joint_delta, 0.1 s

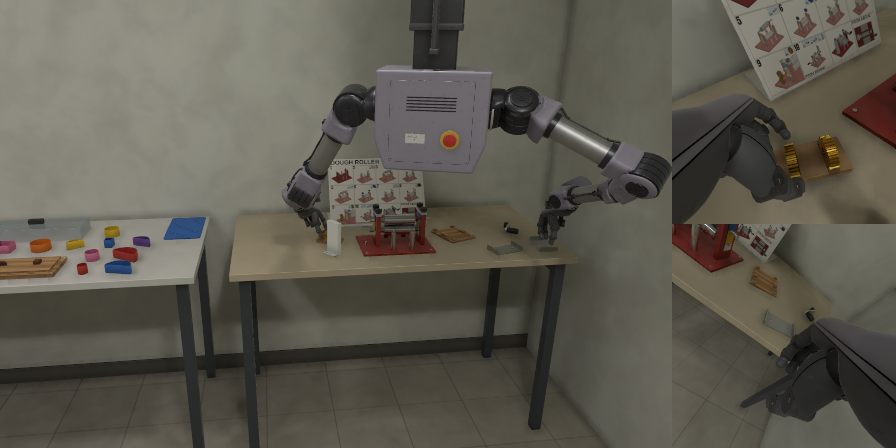R joints -45 62 126 27 -32 25, 321 -386 157, 0 0 -100, 94 34 0, 36, tips 15 21 125, 23 72 126, 5 72 125, -11 40 66, -27 38 59. L joints 11 30 68 60 -51 -12, 506 433 44, -1 -41 -91, -100 -6 4, 34, tips 15 -13 124, 23 -80 125, 5 -44 74, -11 -40 66, -27 -37 60. Torso joints 607. Base. Camera -1502 -76 822, 92 21 -34, 22 -98 0

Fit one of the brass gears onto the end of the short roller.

R501499500501499498501t500500500i500500500m500500500r500500500l500500500 L513491466505510473501t500500500i500499500m500500499r500500499l500500500 B500500500
